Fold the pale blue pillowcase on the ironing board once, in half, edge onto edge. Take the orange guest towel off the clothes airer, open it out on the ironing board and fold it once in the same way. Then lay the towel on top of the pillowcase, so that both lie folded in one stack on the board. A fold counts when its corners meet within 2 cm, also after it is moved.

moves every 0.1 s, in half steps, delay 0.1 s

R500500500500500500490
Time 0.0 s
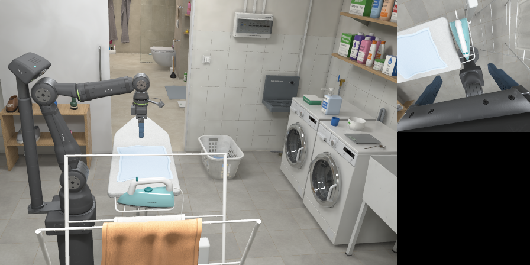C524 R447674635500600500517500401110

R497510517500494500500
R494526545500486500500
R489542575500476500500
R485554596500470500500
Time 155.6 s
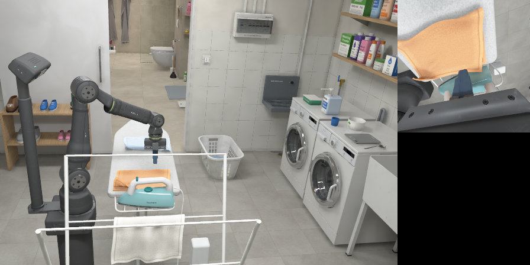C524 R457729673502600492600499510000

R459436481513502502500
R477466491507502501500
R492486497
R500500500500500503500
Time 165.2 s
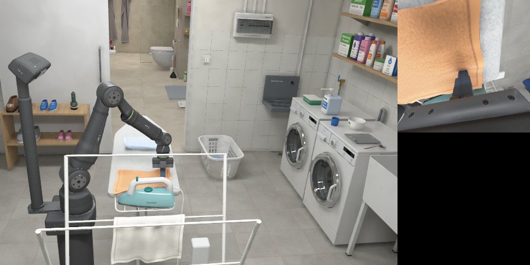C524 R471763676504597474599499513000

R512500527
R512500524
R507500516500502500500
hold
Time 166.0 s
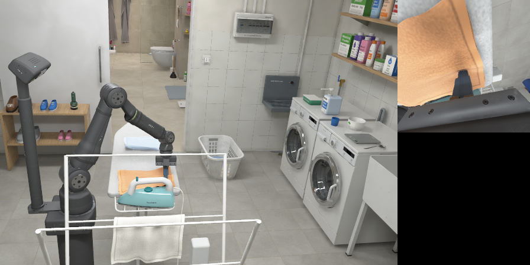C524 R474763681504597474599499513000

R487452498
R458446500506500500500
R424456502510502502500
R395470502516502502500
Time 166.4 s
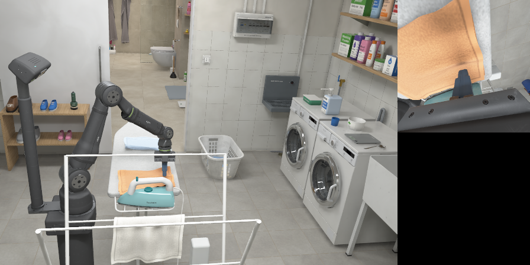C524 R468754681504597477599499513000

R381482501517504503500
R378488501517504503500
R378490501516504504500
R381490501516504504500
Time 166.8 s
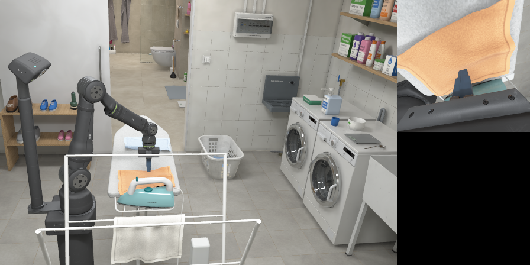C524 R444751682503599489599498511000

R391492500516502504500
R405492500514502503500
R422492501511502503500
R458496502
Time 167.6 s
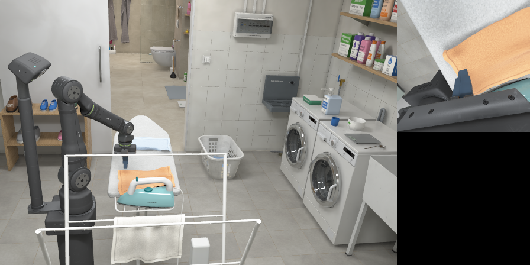C524 R420748682500600500600500508000

R506504469490498498500
R513510437477496497500
R519516408468496495500
R521522398465494495500
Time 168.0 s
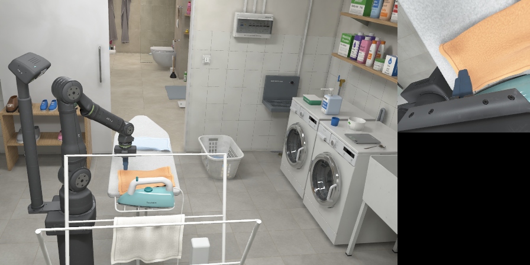C524 R421750674501600491599500510000

R518532421473496495500
R510544456484498498500
R504548484
R500542494
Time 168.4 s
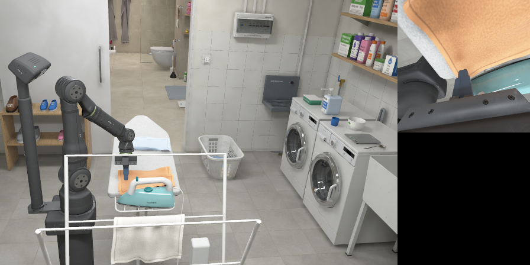C524 R424757660503597475599500512000

R500526500
R500510500
hold
hold
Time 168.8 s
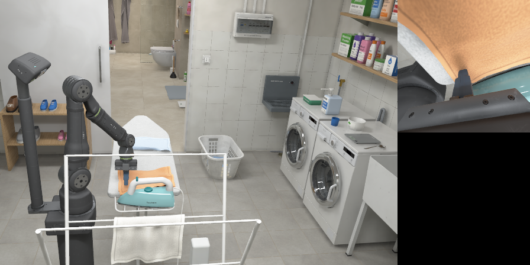C524 R424762660504597475599500512000

hold
R500502500
R500504500
R500504500
R500504500
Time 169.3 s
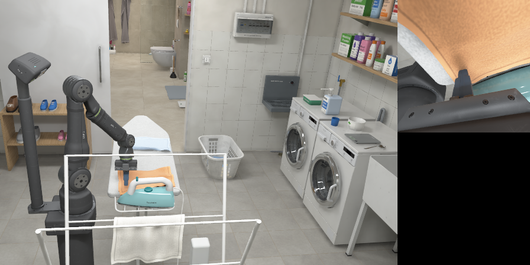C524 R424762660504597475599500512000

R500504500
hold
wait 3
R500502500
hold
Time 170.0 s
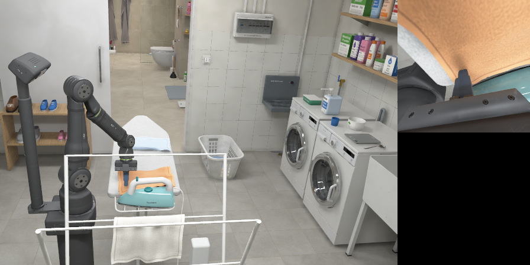C524 R424763660504597475599500512000

hold
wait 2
R496500513
R494500525499498499500
R491500534
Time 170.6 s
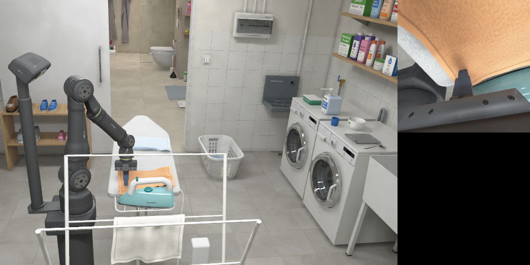C524 R424763662504597475599499513000

R493500532
R491500531
R490502532
R490500532
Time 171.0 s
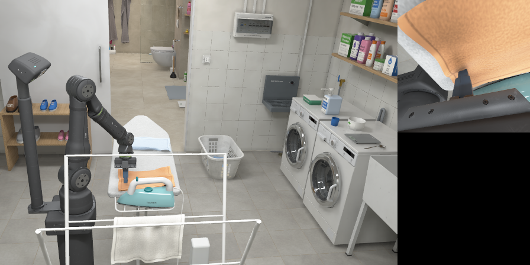C524 R422763669505596474599499513000

R493500530
R494500520
hold
hold
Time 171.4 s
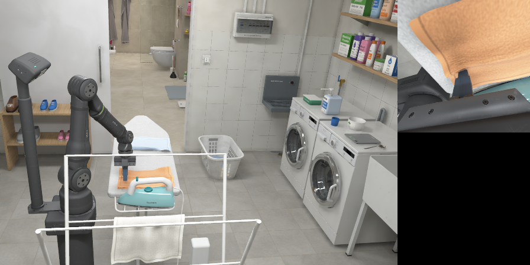C524 R421763673504596474599499513000

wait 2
R503474503
R506448511503504500500
R514434537508514500500
R523440564513524499500
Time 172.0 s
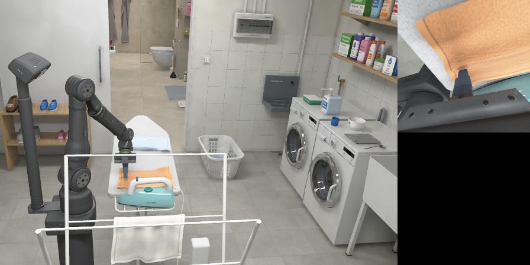C524 R421756675504597476599499511000

R534446589518534499500
R540452604521538499500
R543458607521540499500
R538462599521538499500
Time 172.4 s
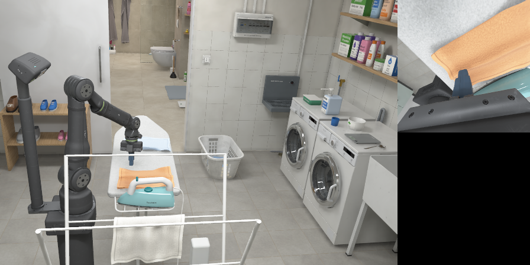C524 R429745694501599488599498487000

R533468585518532499500
R527474568516526499500
R515484541
R505494514504504499500
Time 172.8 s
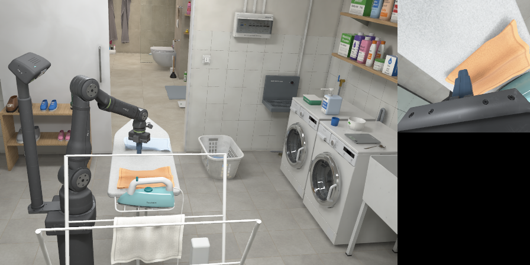C524 R435739710500600499594500466000

hold
hold
R501506496499516499540
R507514493499532499540
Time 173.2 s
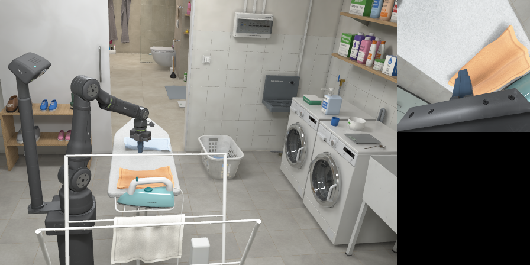C524 R435738710500600500594500465000

R510520490496546499540
R513524487496554499540
R514526489496562496540
R516528487496568496526
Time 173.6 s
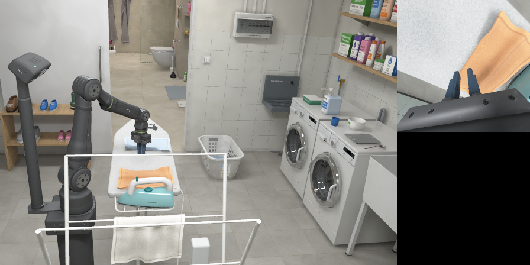C524 R437743708501600497576497435040

R513528487496568496500
R514530486496568496500
R514532489496564496500
R513538490496556499500
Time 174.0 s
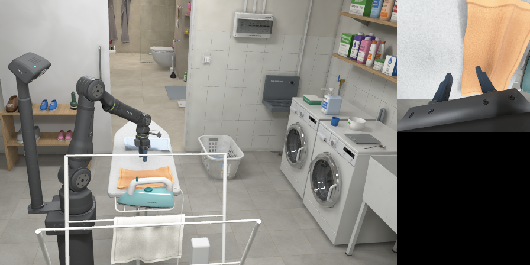C524 R440749706502600493537493407055

R507546493497536500500
R503552497499516499500
R500550500
R500544500
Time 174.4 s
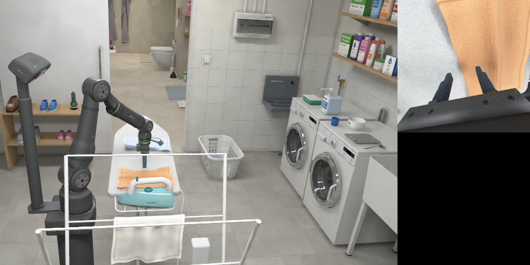C524 R442758705501600491516491402055

R500528500
hold
hold
hold
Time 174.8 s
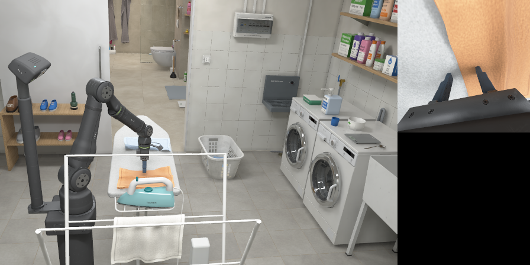C524 R442763705501600491516491402055

hold
R500502500
hold
R500504500
hold
R500502500
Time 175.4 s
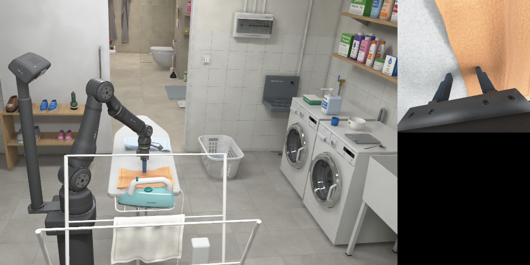C524 R442763705501600491516491402055

R500502500
R500504500
hold
R500502500
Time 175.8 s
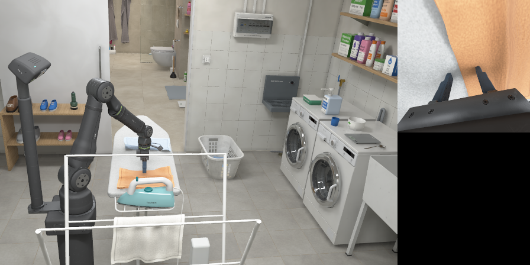C524 R442764705501600491516491402055

R500502500
R500504500
hold
R500504500
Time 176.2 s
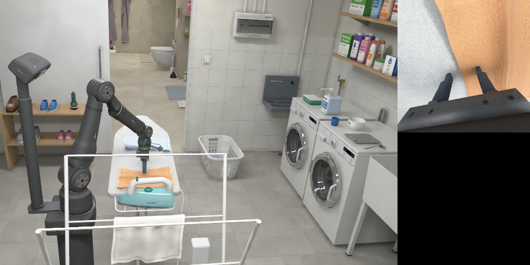C524 R442764705502600491516491402055

hold
R500500500
hold
hold
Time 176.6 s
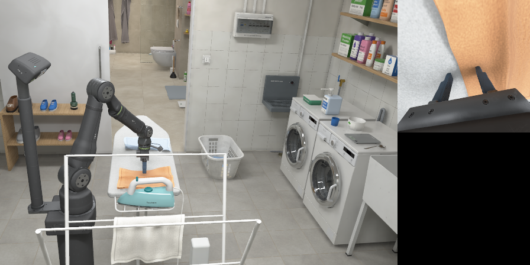C524 R442764705501600491516491402055

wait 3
R500502497500500500460
R502500487500500500460
R503500477500500500460
R506498472
R505498473
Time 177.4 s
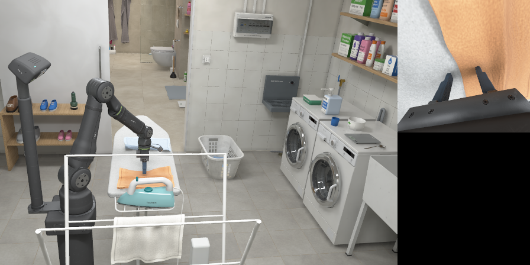C524 R442764702501600491516491402050

R503500483500500500461
R500502494
hold
hold
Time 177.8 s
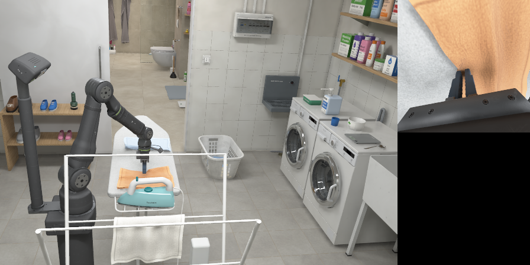C524 R443764699501600491516491402003

hold
hold
hold
R501496501
R500472503
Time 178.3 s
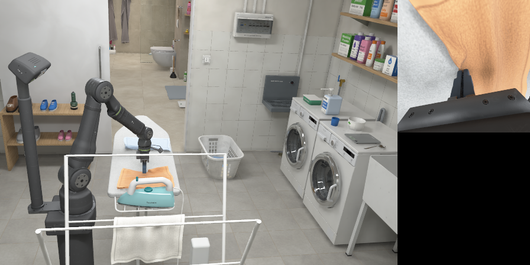C524 R443764699501600491516491402003

R499448504
R499434504
R500440503
R500462503
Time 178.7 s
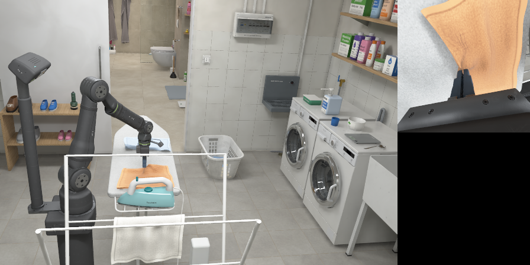C524 R443752699502600491516491402003

hold
hold
hold
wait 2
R501494501
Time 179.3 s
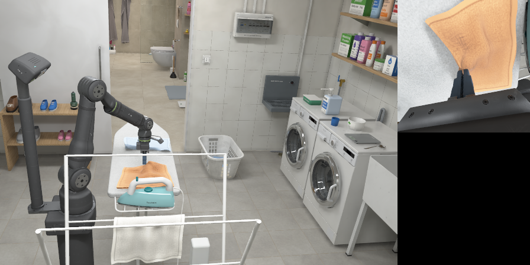C524 R442750700501600491516491402003

R498470513
R498442527
R497424540
R497422548501500501500
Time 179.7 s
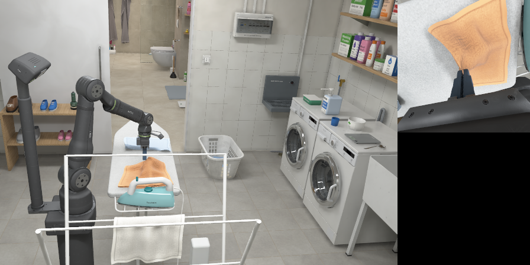C524 R442740704502600491516491402003

R494436562503502500500
R492454575504504501500
R488472588504504501500
R489484592507504501500
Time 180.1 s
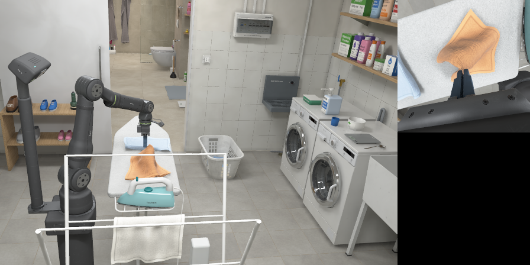C524 R441730719501600493514493401003

R488488593508504500500
R488488593507506501500
R486488595506506500500
R488490596506506500500
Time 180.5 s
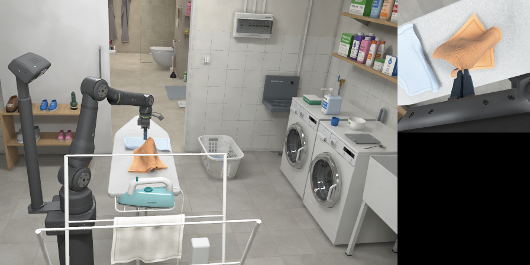C524 R438728738500600497510497401003

R488492596508504500500
R490496596510502499500
R488498596511500497500
R488500596511500497500
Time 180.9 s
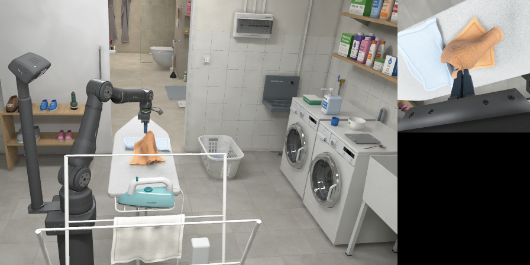C524 R436726758501600503509502400003

R489500597511500497500
R490500596511500497500
R489498595511500497500
R488500596511500497500
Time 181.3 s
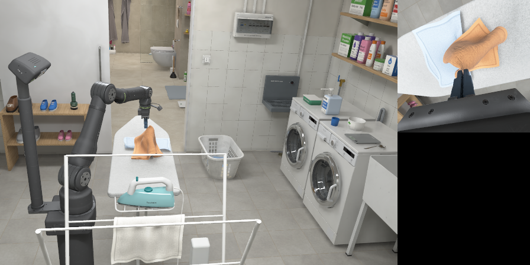C524 R434726777503600509509509401003

R488502596511500497500
R489506595511500497500
R491520582513500496500
R495536569513500496500
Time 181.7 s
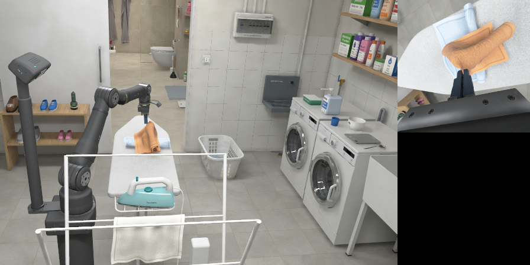C524 R431728796505599516509516402002

R494550556513500496500
R497556545513500496500
R497560540513500496500
R498560535511500497500
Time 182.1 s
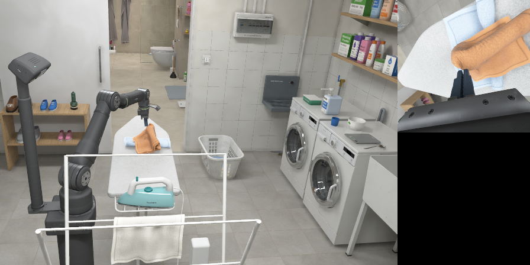C524 R431739806508597524509524403002

R497558528510500499500
R497558523507500499500
R498558518504500499500
R498556516504500499500
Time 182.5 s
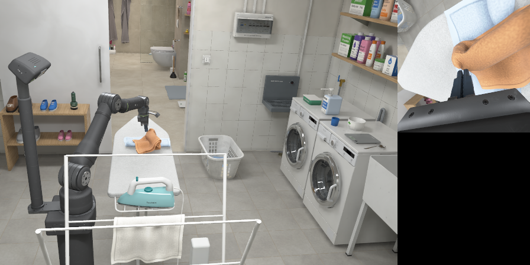C524 R430751811509595529509528404002

R500554511
R499550507
R499532504
hold
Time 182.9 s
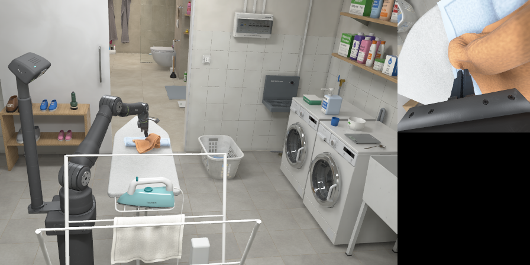C524 R430760813510595530510529405002

hold
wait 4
R500500500500500500500
hold
hold
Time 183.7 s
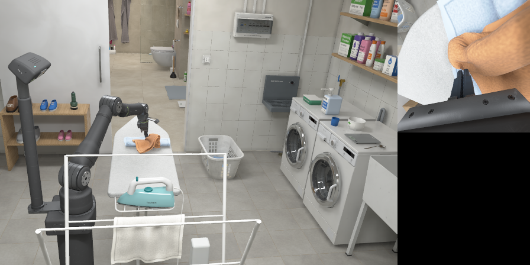C524 R430760814510595530510529405002

hold
R500500500500500500500
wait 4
R500502500500500500540
R500502500500500500540
R500502500500500500540
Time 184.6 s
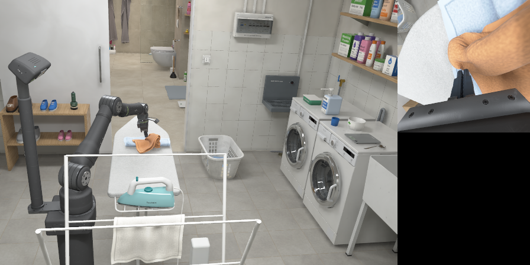C524 R430760814511595530510529405002

R500502500500500500540
R500500500501500501526
hold
hold
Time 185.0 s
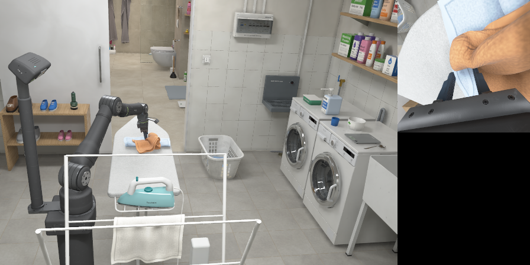C524 R430760814510595531510530405049

hold
hold
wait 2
R500472494499500501500
R500440486497498503500
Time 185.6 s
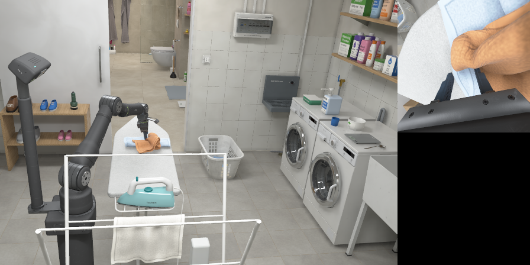C524 R430760813510595531510530405049

R505416465494484500500
R508418442492466497500
R514428417489448494500
R517446403486438494500
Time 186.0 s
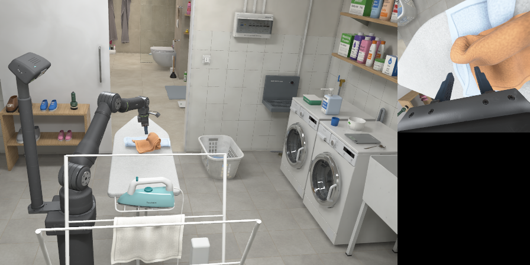C524 R431744805506596528525526407050

R520456394485432493500
R518458396485432493500
R520456394482432493500
R520456394482432493500
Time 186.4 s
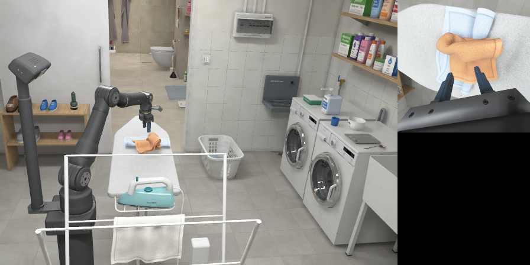C524 R434734783500598519567514427050

R521458396483432494500
R524456393485432493500
R522460400485434493500
R519462408485440493500
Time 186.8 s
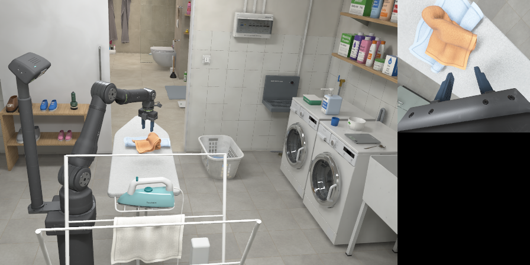C524 R439725762498600508594504465050

R518468421486450494500
R513474437489460497500
R507486465493476499500
hold
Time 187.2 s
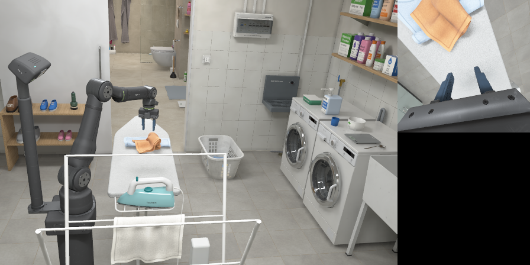C524 R442719747500600500600500498050

hold
hold
hold
R494522517500488500490
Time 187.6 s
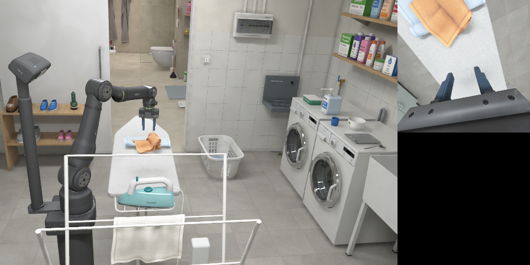C524 R442719747501600499600499499050

R487546538500474500500
R481568558500462500500
R477578568500456500500
R474586576503452500500
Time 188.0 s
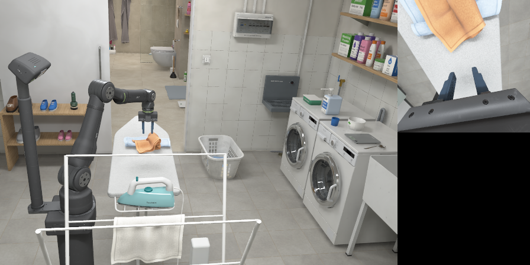C524 R438731757501600499597500523040

R474590576503450500500
R480582559501458501500
R485570539501472501500
R493556521503486500500
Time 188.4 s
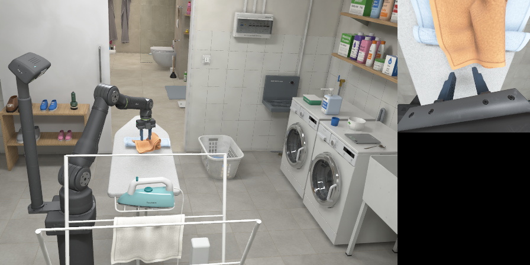C524 R434748769500600500587500550040

R496546510
R499542501500498500500
R500542500
R500540500500500500500
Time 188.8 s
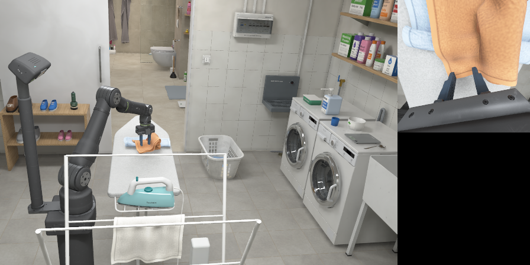C524 R434757770500600500585500552040

R500536500
R500522500
hold
hold
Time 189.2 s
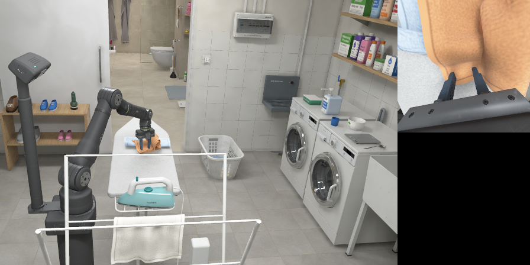C524 R434762771501600500585499552040

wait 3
R500504500
hold
R500506500
R500506500
hold
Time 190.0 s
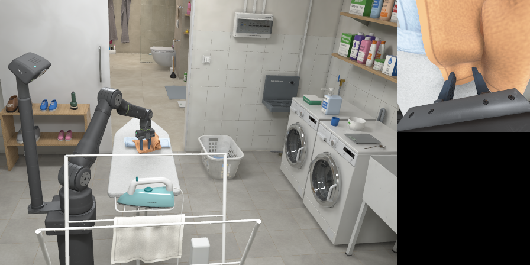C524 R434763771501600500585499552040

R500506500
R500508500
R500500500
hold
